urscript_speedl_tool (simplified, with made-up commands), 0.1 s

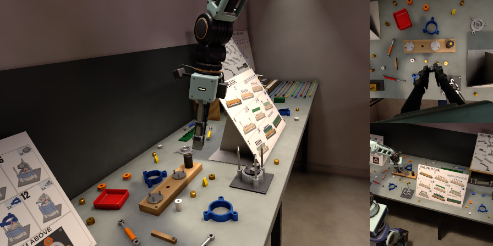R 8 253 606, -21 98 6, 28 0 96, 16. Base. Camera 411, -4 31 95, 99 12 0

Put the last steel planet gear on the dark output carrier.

speedl(in_tool([-0.197, 0.126, -0.069, -0.14, -0.01, 0.46]), a=5)
rq_move(254)
set_base([0.000, 0.000, 0.00])
